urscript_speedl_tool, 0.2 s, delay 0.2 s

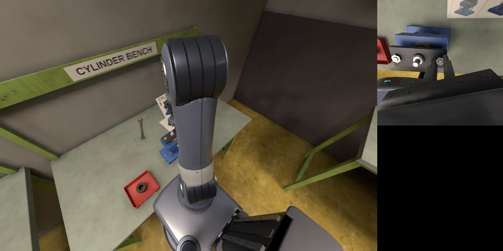R -55 571 432, 0 100 0, 46 0 89, 16. Base. Camera 780, 0 78 62, 100 0 0

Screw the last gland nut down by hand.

speedl(in_tool([0.000, 0.000, 0.000, 0.00, 0.00, 0.73]), a=5)
rq_move(255)
set_base([0.000, 0.000, 0.00])
